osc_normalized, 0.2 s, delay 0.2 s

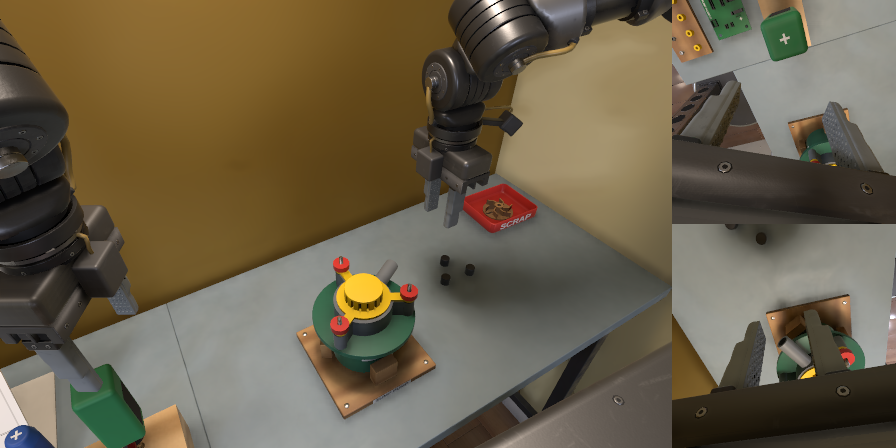R 479 -109 1018, 0 0 -100, -100 -7 0, 36. L 386 345 1094, 0 0 -100, 90 -43 0, 74. Camera 70 231 1432, 71 -29 -65, -41 -91 -4

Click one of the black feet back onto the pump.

[0.049, -0.131, -0.234, 0.000, 0.000, 0.000, 0.34, 0.000, 0.000, 0.000, 0.000, 0.000, 0.000, -0.35]
